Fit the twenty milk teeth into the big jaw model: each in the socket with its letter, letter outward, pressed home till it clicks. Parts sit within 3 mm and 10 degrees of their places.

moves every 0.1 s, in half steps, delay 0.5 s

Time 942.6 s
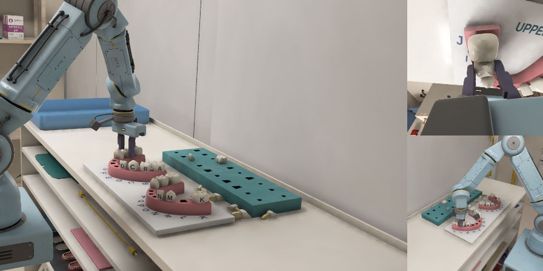C514 R444609622501600500577499436034e432503562

R527472502501520502500
R558482503501540502500
R588492505500564500500
R611500505500580500500
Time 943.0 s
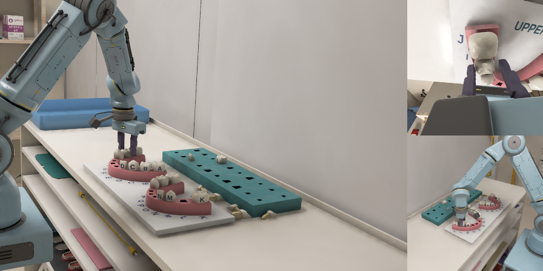C514 R444607622500600500577500436039e432503562

R622502506500588500500e544538517
R626502505500590500500
R628502504500592500500
R628502504500592500500
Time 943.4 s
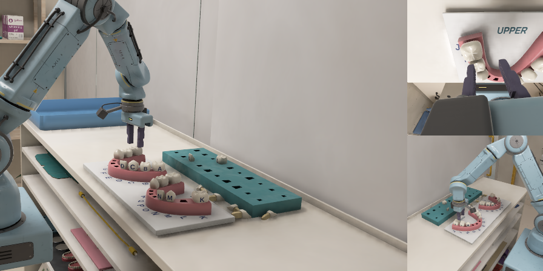C514 R452601622500600500561500420039e431501560

R631502505500592500500
R622504506500586500500
R611504505502580499500
R591508503502566499500
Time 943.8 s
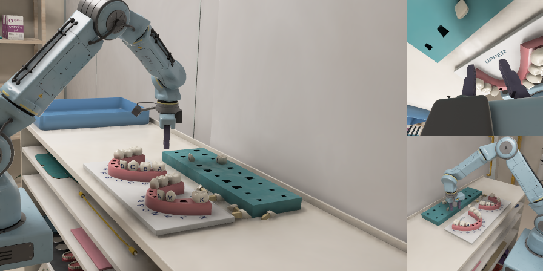C514 R479602624500600500499500400039e439509563

R572514502502552499500
R551518503499536498500
R530522502499520498500
R513518500502510499500
